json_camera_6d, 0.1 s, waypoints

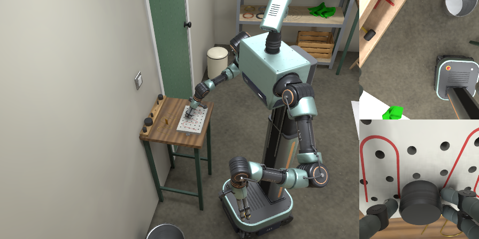R 68 -47 1949, -30 58 76, -34 68 -65, 49, tips 0 -33 146, 12 33 147, -12 33 147. L 237 345 1200, 10 71 70, -34 -64 69, 126, tips 0 75 145, 12 -74 147, -12 -74 147. Base. Camera 1376, -9 -71 -70
{"right": {"position": [0.068, -0.047, 1.949], "rotation": [0.890, 0.455, 0.008, -0.341, 0.678, -0.652], "gripper": 0.049, "thumb": [0.000, -0.033, 0.146], "index": [0.012, 0.033, 0.147], "middle": [-0.012, 0.033, 0.147]}, "left": {"position": [0.237, 0.345, 1.200], "rotation": [-0.937, 0.301, -0.177, -0.336, -0.638, 0.693], "gripper": 0.126, "thumb": [0.000, 0.075, 0.145], "index": [0.012, -0.074, 0.147], "middle": [-0.012, -0.074, 0.147]}, "base": [0.000, 0.000, 0.000]}

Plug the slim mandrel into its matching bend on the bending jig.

{"right": {"position": [0.068, -0.048, 1.949], "rotation": [0.884, 0.467, 0.005, -0.349, 0.667, -0.658], "gripper": 0.052, "thumb": [0.000, -0.034, 0.146], "index": [0.012, 0.033, 0.147], "middle": [-0.012, 0.034, 0.147]}, "left": {"position": [0.238, 0.346, 1.200], "rotation": [-0.937, 0.300, -0.178, -0.335, -0.638, 0.693], "gripper": 0.126, "thumb": [0.000, 0.075, 0.145], "index": [0.012, -0.074, 0.147], "middle": [-0.012, -0.074, 0.147]}, "base": [0.000, 0.001, 0.000]}
